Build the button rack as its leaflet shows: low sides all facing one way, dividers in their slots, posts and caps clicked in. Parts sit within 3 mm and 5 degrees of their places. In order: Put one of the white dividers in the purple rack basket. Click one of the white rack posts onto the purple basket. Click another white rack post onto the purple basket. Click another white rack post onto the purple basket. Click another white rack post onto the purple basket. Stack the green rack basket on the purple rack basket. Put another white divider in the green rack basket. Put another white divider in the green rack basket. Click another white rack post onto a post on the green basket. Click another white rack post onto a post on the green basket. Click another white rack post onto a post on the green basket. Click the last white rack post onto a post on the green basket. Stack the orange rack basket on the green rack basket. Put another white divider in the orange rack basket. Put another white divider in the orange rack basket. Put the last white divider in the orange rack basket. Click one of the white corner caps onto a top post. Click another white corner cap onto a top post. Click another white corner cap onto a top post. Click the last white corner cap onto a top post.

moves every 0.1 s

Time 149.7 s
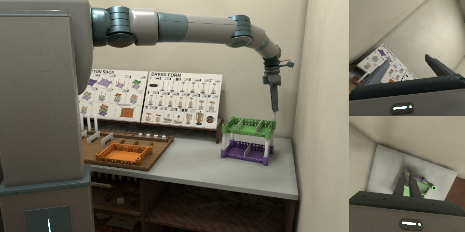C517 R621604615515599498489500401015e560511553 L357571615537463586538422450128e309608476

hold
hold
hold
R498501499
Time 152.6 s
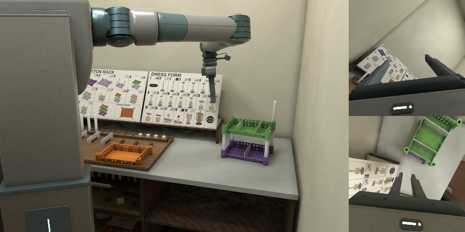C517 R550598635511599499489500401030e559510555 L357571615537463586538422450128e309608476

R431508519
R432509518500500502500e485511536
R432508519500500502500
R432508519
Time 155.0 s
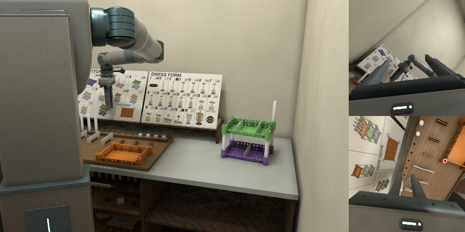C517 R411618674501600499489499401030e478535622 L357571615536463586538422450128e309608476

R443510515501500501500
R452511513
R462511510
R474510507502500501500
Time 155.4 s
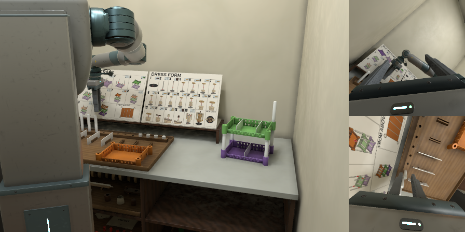C517 R395622679501600499489499401030e458538623 L357571615536463586538422450128e309608476

R483507504
R492504502
hold
hold
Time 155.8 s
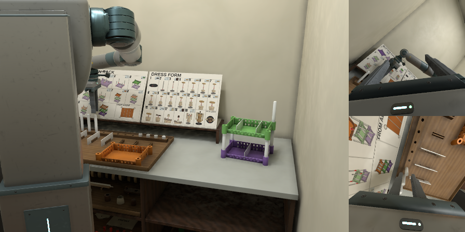C517 R391624680500600500489500401030e453539623 L357571615537463586538422450128e309608476

R500499499
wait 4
R502499499
hold
hold
hold
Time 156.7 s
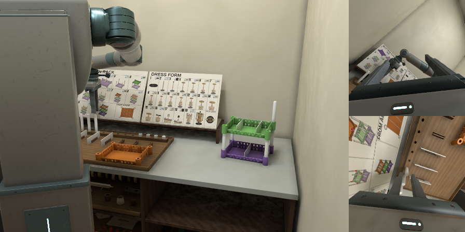C517 R392624680500600500489500401030e453539623 L357571615537463586538422450128e309608476

hold
R501504500
R501511500
R500524499
R500533499
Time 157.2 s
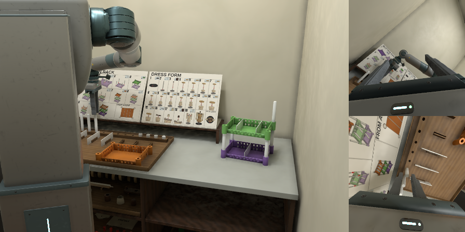C517 R392628680500600500489500401030e451540622 L357571615537463586538422450128e309608476

R500536499500500500500
R501532499
R500522498
R501513499
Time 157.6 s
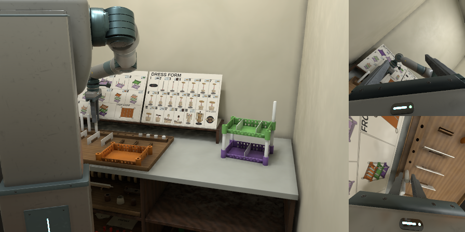C517 R392639680500600499489499401030e446546620 L357571615537463586538422450128e309608476

hold
hold
R500499499
R500499498500500500470
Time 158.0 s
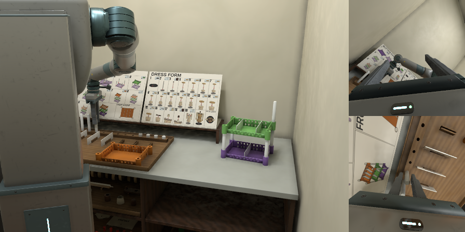C517 R392641680500600500489500401030e446547619 L357571615537463586538422450128e309608476

hold
hold
hold
hold
hold
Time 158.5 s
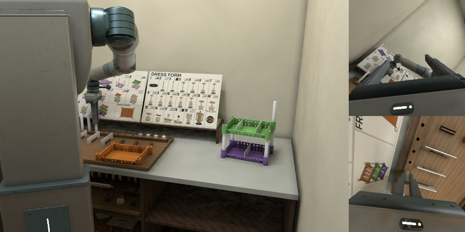C517 R392641680500600500489500401015e446547619 L357571615537463586538422450128e309608476

R501490499
R501481499
R503467498
R508460495
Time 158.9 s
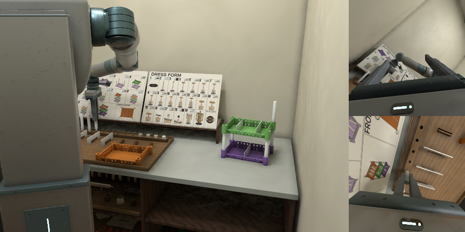C517 R392634680500600500489500401015e448544620 L357571615537463586538422450128e309608476

R526462487
R543469479
R559479472
R565483469
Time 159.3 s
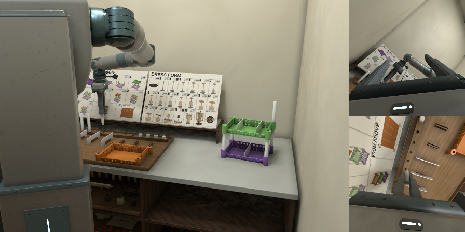C517 R406624674500600501489501401015e468539622 L357571615537463585538422450128e309608476

R567486468
R566487467
R565488467
R565488467
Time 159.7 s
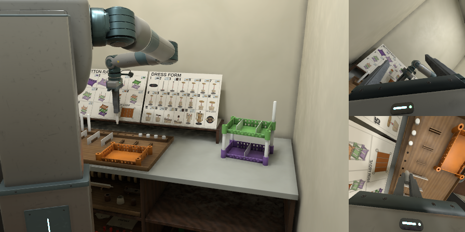C517 R427620664500600501489501401015e494536617 L357571615537463585538422450128e309608476

R566488468
R566488468
R566488468
R566488467
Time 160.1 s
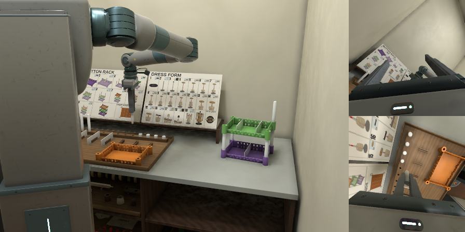C517 R450616654500600500489500401015e515533607 L357571615537463585538422450128e309608476

R565487468
R565487468
R564487468
R564487467
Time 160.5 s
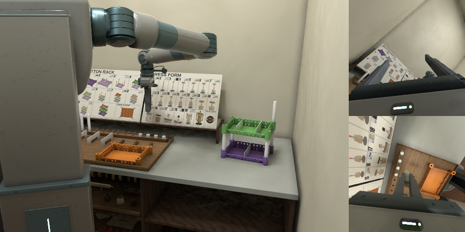C517 R472612643500600500489500401015e534527593 L357571615537463585538422450128e309608476

R564487468
R564487468
R564487468
R564487468
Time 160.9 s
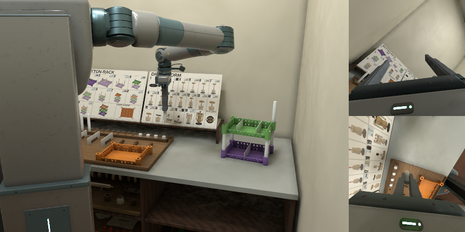C517 R491609635500600500489500401015e548520576 L357571615537463585538422450128e309608476

R565487468
R564487468
R564487468
R564487468
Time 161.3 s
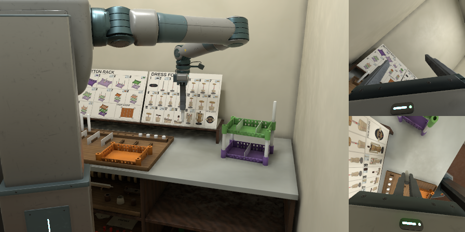C517 R515605623500600500489500401015e558512557 L357571615537463586538422450128e309608476

R564487468
R564487468
R564487468e510479451
R564487468e507483454
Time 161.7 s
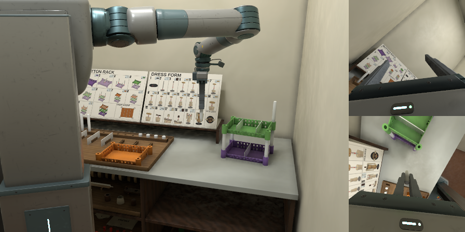C517 R537601613500600500489500401015e563504540 L357571615537463586538422450128e309608477

R565487468
R565488468
R564489468
R564489468
